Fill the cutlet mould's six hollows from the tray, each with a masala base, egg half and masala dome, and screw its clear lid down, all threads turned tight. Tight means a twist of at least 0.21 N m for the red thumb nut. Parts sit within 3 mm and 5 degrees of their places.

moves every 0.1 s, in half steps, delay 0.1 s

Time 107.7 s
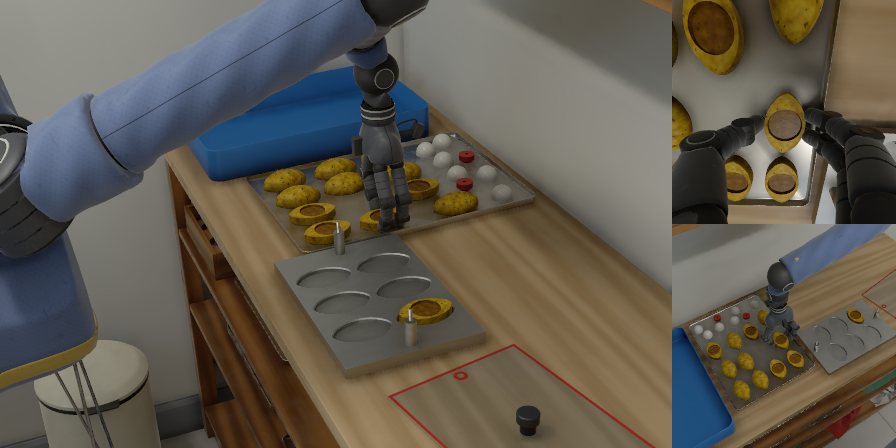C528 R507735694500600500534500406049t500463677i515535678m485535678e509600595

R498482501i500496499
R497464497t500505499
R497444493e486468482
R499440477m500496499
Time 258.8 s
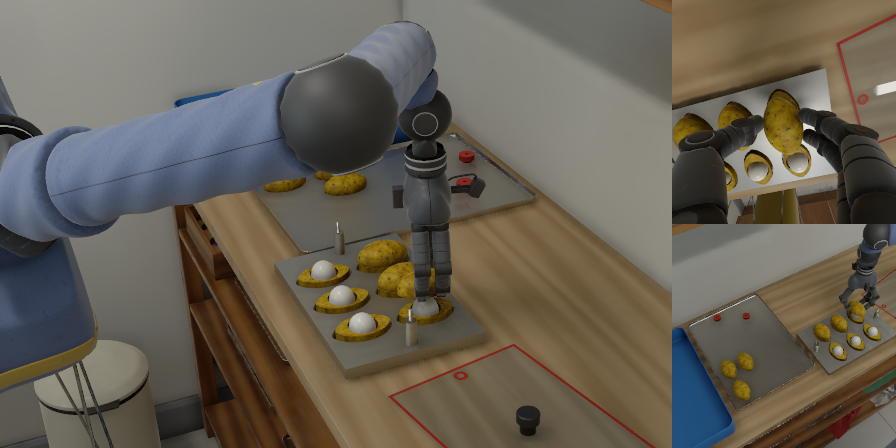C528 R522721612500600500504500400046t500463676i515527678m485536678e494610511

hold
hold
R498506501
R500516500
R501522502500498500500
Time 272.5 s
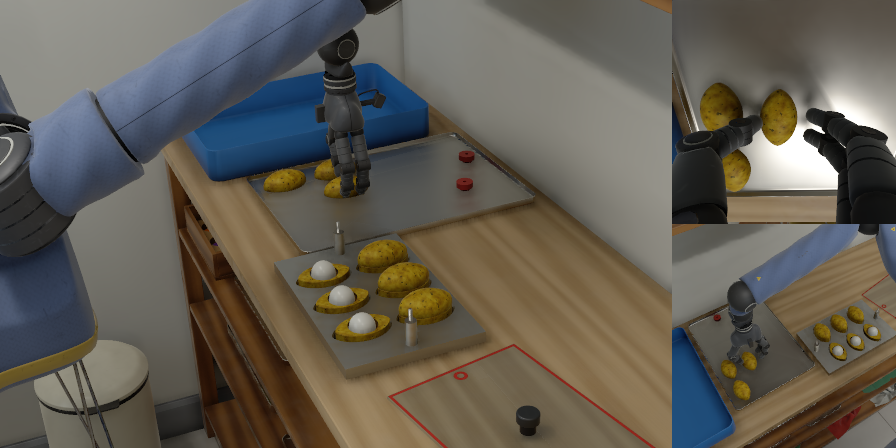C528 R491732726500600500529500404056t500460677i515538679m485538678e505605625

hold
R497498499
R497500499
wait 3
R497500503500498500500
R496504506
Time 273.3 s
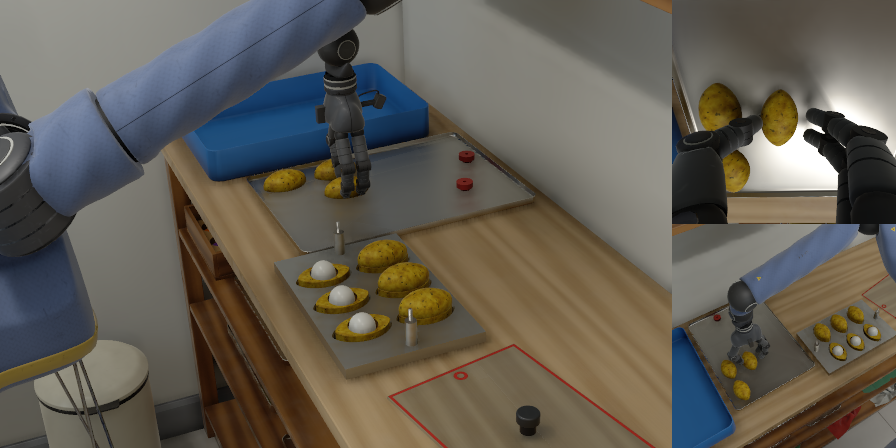C528 R491733726500600500529500404056t500460677i515538679m485538678e505606625

R495508509t500500499
R495508509500498500500
R496508506
R497506503
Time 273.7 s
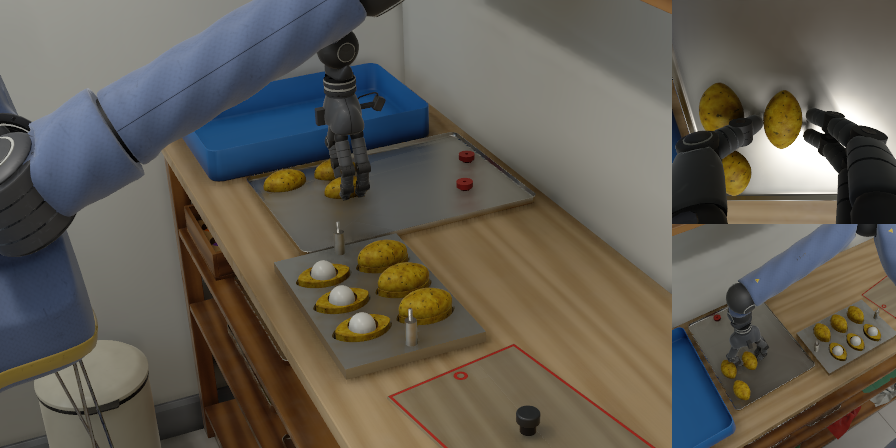C528 R491735727500600500531500405055t500460676i515538679m485538678e505607627

R499504503t500500501
hold
hold
hold
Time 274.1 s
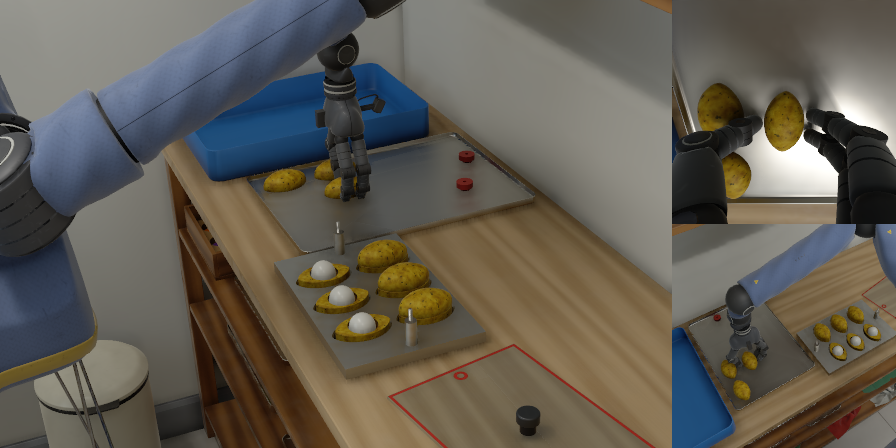C528 R491736727500600500531500405056t500460677i515538678m485538678e505607628

Rt500504500i500495500m500496500
Rt500505500m500495500
Rt500505500i500495500m500495500
R496500501t500506500i500495500m500495500
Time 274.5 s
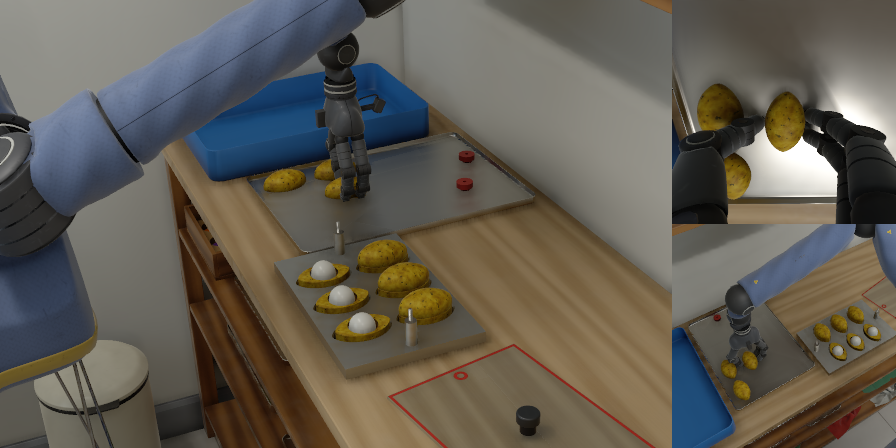C528 R491736727500600500530500405050t500463677i515536678m485536678e505607628

Rt500501500i500499500m500495500
Rt500503499i500497499m500498499
Rt500505498i500495499m500496499
Rt500506498i500496499
R496498501i500496499
R496490501
R497476499i500495499m500496499
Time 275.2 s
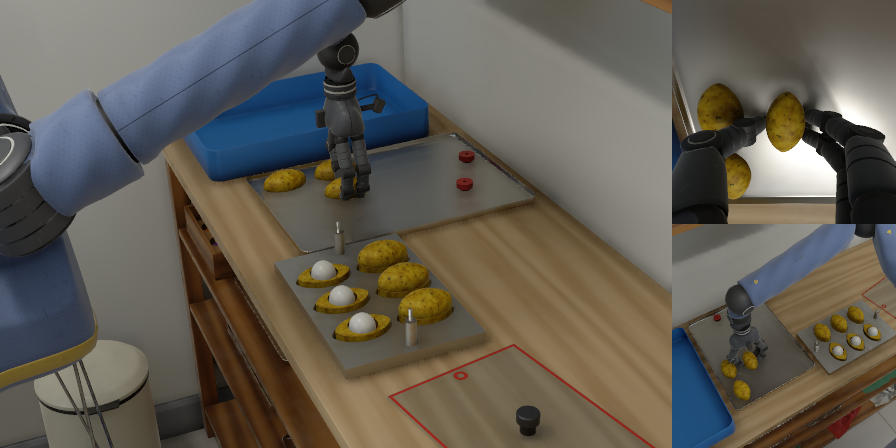C528 R491736728500600500531500405047t500465676i515535678m485535678e505607627

R497452493
R496434484
R493434462e496458457
R490446437
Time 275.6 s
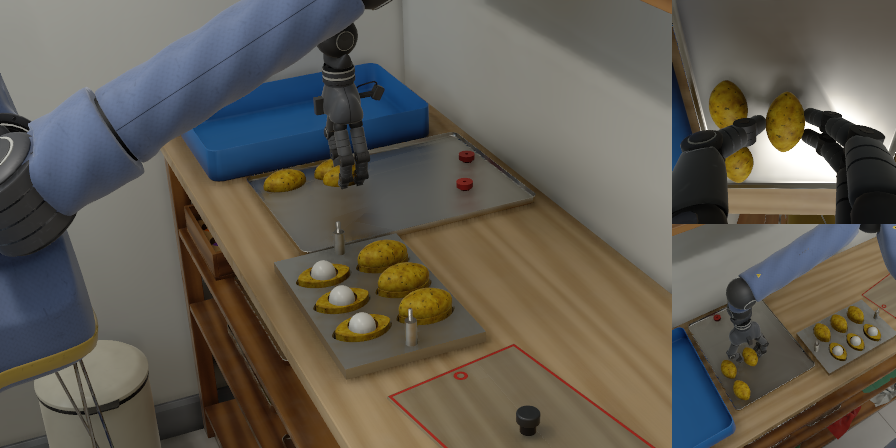C528 R491725725500600500531500405047t500465676i515534678m485535678e503600620

R488460415500498500500
R486472400
R486474394498498501500
R485476392e506484401
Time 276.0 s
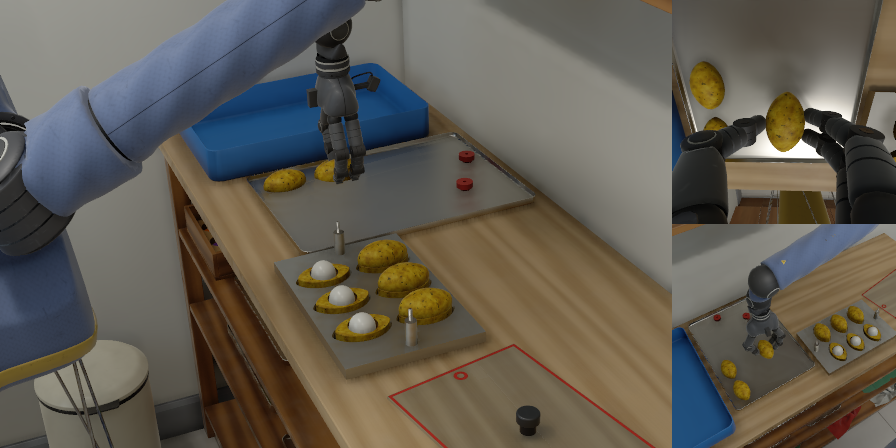C528 R488717705501600501532501405046t500465676i515534678m485534678e506594600

R485478392498498501500e502486396
R485482392e501492394
R485488392498498501500e500500397
R484492390e497504396
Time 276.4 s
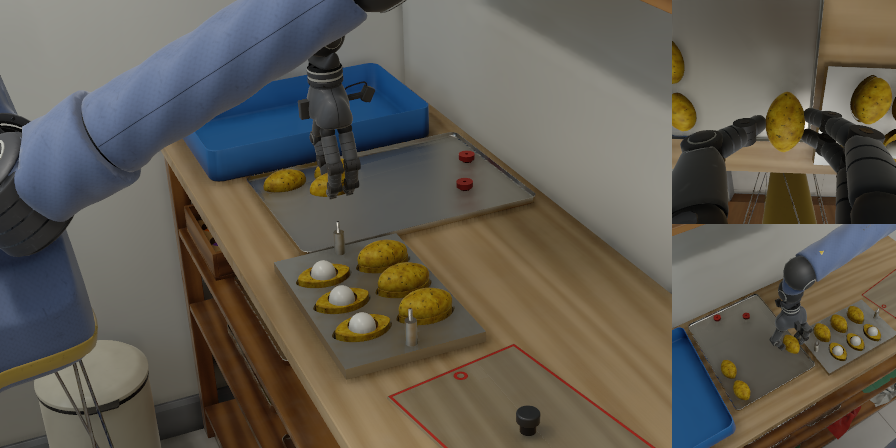C528 R486713681501600501533501406046t500465676i515534678m485534678e506592576

R486494389496498501500e494508393
R487498391e492514393
R487510396498498501500e491522396
R486520405498498501500e493528406
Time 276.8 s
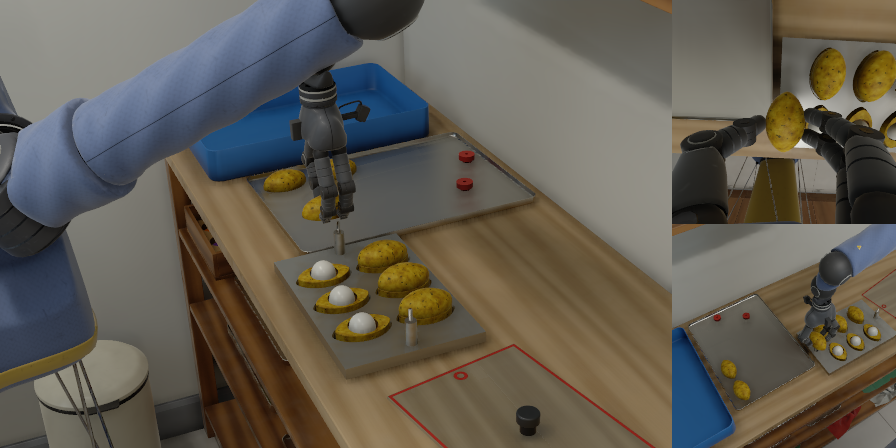C528 R483713657500600501534501406046t500465676i515534678m485534678e504594553

R489528429e499530432
R492532454
R495524476
R496512491
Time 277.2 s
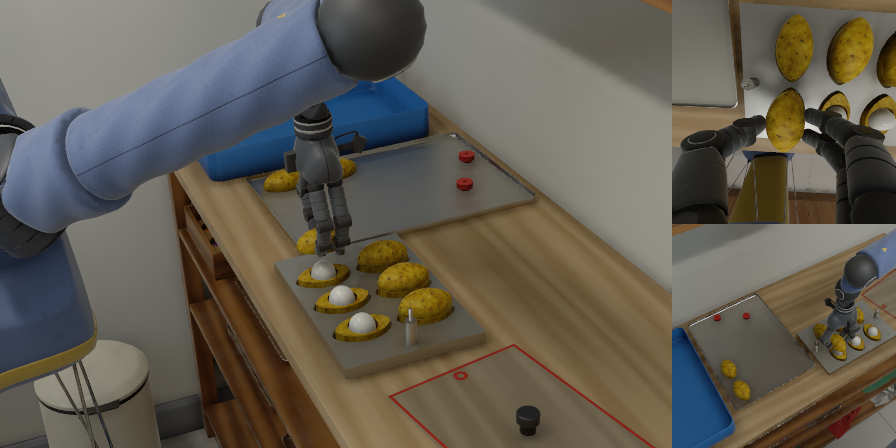C528 R482720643500600501535501406046t500465676i515534678m485535678e504599542

R497504497
hold
R498498501
R498498501
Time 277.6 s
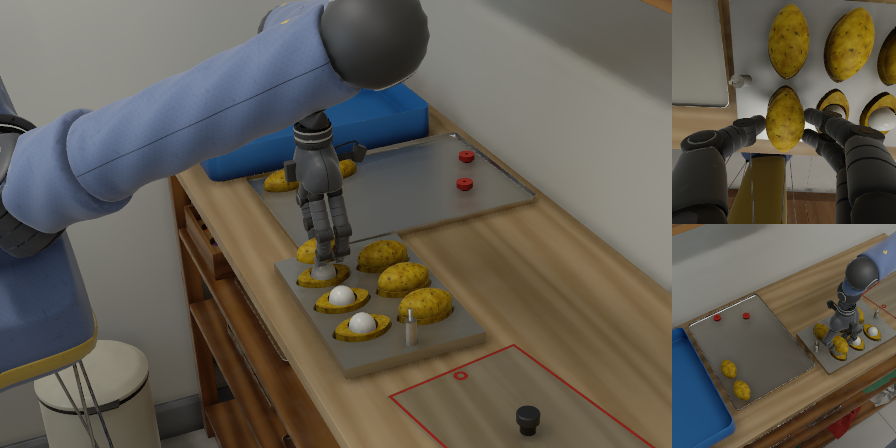C528 R482721642500600500535500406046t500465676i515534678m485534678e504600542

hold
hold
R496508501500498500500
R496518501500496500500
R496524501500496500500
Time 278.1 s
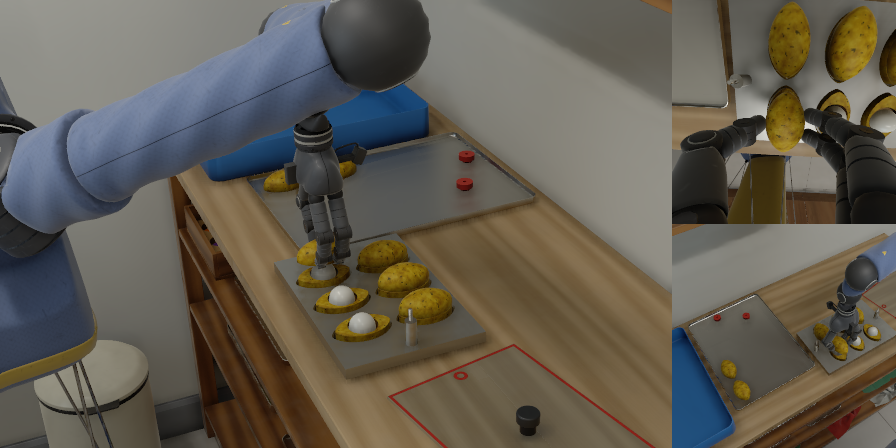C528 R482723642500600500536500407046t500465676i515534678m485534678e505601543

R496522501
R498520501
R498514501
R498506501
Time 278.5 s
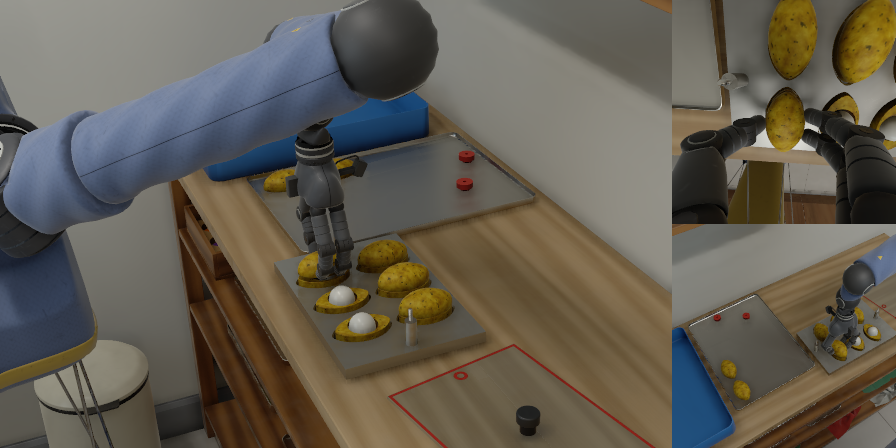C528 R482728642500600500537500407046t500465676i515534678m485534678e507605544

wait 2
Rt500504500i500497500m500497500
Rt500501500i500499500m500499500
Rt500499500i500501500m500501500
Rt500498500i500502500m500502500
Rt500497500i500504500m500504500
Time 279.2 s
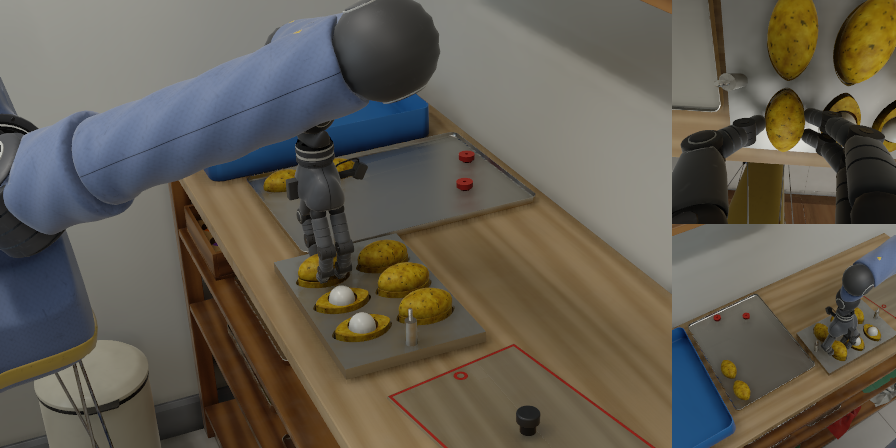C528 R482729642500600500537500407049t500464677i515535678m485535678e507605544

Rt500497500i500503500m500503500
Rt500497500m500502500
hold
hold
R496488501e494492496
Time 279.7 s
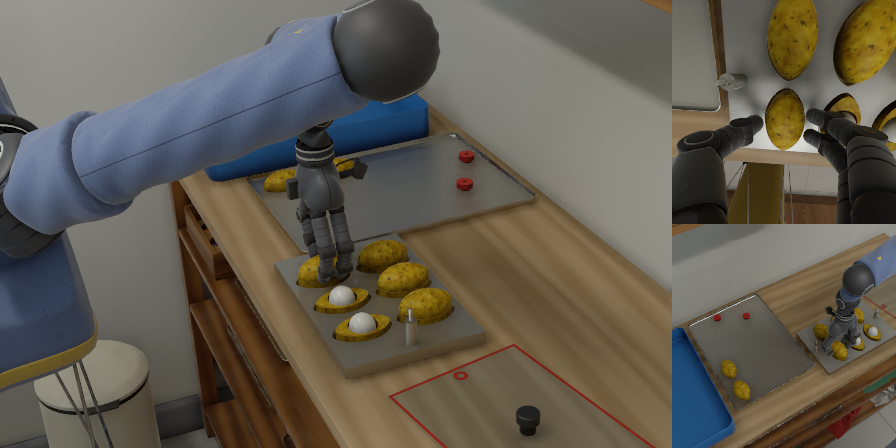C528 R482728642500600500537500407055t500461677i515538678m485538678e507605544

R496474501
R495454509
R492440518
R489440539
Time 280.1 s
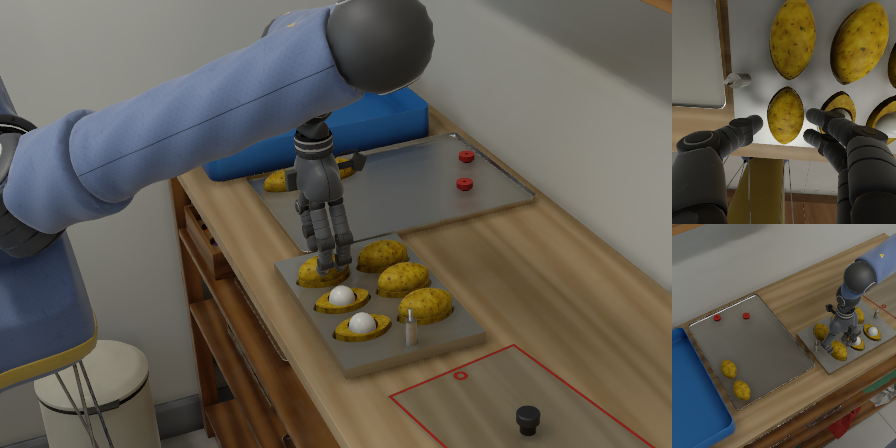C528 R481722644500600501537501407055t500461677i515538678m485538678e504599544

R485450560e495462552
R481472583e502466581
R477488599500498500500e508478602
R477498606e509490610
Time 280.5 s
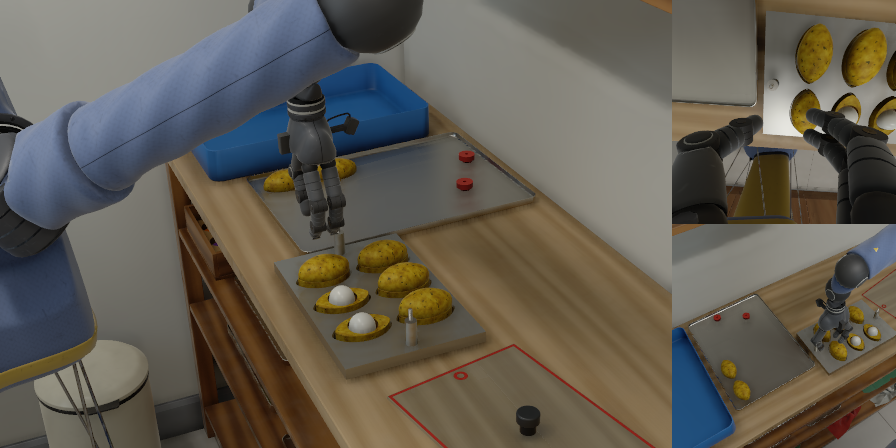C528 R478713658500600500537500407055t500461677i515538678m485538678e504591562

R476500607e507494609
R475504605
R475506605502498499500
R475510605
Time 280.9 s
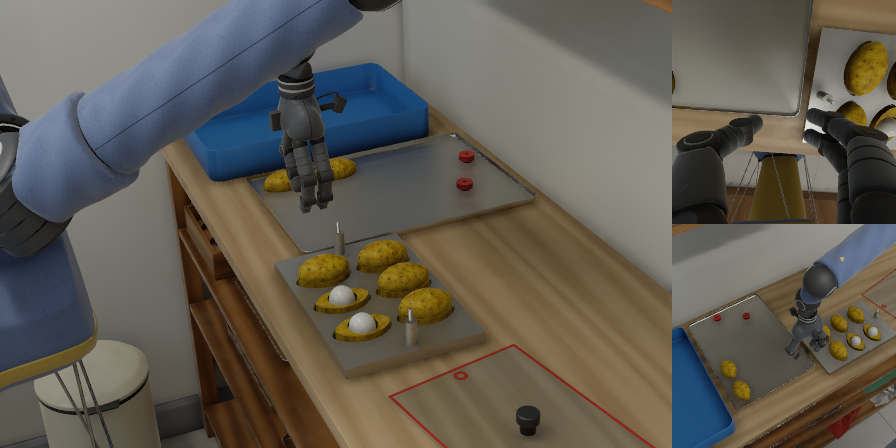C528 R473714681500600499538499407055t500460677i515538678m485538678e505590588

R475512605e494508604
R475516605e487510604
R475514605e485514603
R475514605e485518598
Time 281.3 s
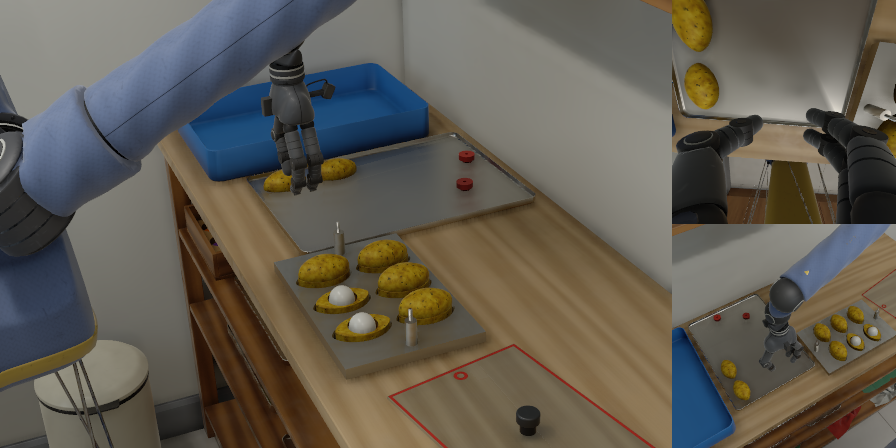C528 R468717705500600499539499408055t500460677i515538678m485538678e501592612

R477514604502498499500e482520595
R477516599e480522590
R480516590e479522582
R485516571
